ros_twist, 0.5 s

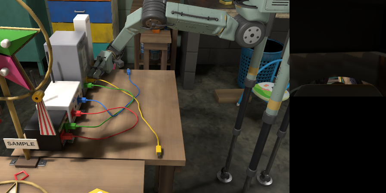R 825 57 841, 24 97 -10, -1 -10 -99, 14. Base. Camera 578 1016 1387, 3 -83 -55, -100 -4 0

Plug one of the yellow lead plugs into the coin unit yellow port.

twist: {linear: {x: -0.006, y: 0.001, z: 0.001}, angular: {x: -0.01, y: 0.00, z: 0.01}}
gripper: {position: 0.030}
cmd_vel: {linear: {x: -0.001, y: 0.000}, angular: {z: 0.000}}
